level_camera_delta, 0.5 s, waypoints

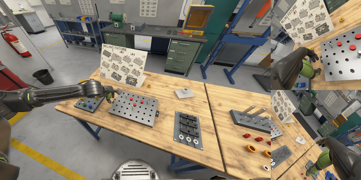R 464 95 216, 0 100 0, -2 0 100, 96, tips 15 -12 123, 21 106 124, 4 106 125, -13 107 122, -28 104 102. L -159 475 375, -1 100 0, -3 0 -100, 29, tips 15 -25 124, 24 -69 125, 6 -69 125, -10 -40 66, -21 -39 60. Base. Head -1 46. Camera 571, 0 72 69, 100 0 0

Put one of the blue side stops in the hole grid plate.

R499500499500500500500 L356512483499504499501t500501500i500500500m500499500r500500500l500500500 B500500500
